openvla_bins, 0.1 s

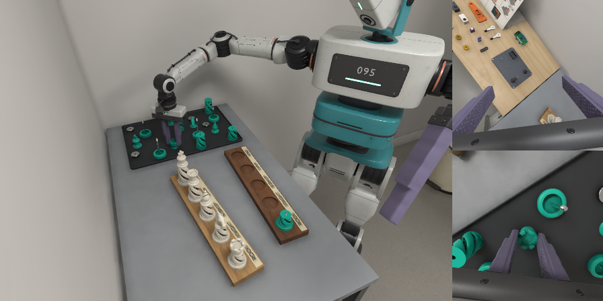R -220 -38 1142, 1 78 62, -96 -17 24, 36. L 261 98 331, -41 89 21, -91 -39 -13, 128. Camera 1506, -1 -79 -62

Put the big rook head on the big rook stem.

136 129 118 128 113 116 52 128 128 128 128 128 128 255
